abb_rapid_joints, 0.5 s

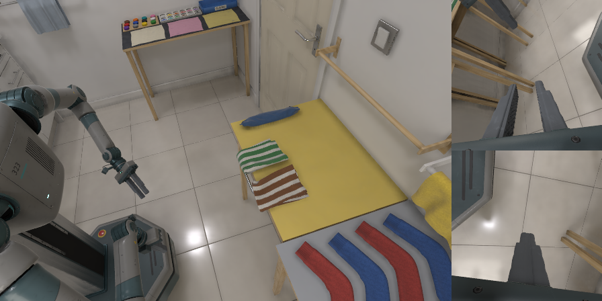R joints 33 38 -94 128 15 -90 3, 332 -139 572, 26 0 -97, 97 -1 26, 0. L joints 0 61 -72 115 67 9 -94, 280 152 595, 40 -79 -46, -74 1 -67, 30. Torso joints 647. Base. Camera 582 -583 1641, 12 63 -77, 95 -29 -9
T_ROB_R: MoveAbsJ [32.6,37.6,-93.6,127.8,15.1,-89.5,3.2], vmax, fine, tool0;
T_ROB_R: g_MoveTo 0.0;
T_ROB_L: MoveAbsJ [-0.4,61.2,-72.1,114.8,67.1,9.4,-93.9], vmax, fine, tool0;
T_ROB_L: g_MoveTo 29.9;
Set_torso [646.8];
Set_base [0.0,0.0,0.0];

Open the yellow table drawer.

T_ROB_R: MoveAbsJ [33.5,35.8,-94.4,130.3,4.3,-94.3,4.3], vmax, fine, tool0;
T_ROB_R: g_MoveTo 0.1;
T_ROB_L: MoveAbsJ [-0.4,61.1,-72.2,114.8,67.0,9.4,-93.8], vmax, fine, tool0;
Set_base [0.2,0.0,0.0];
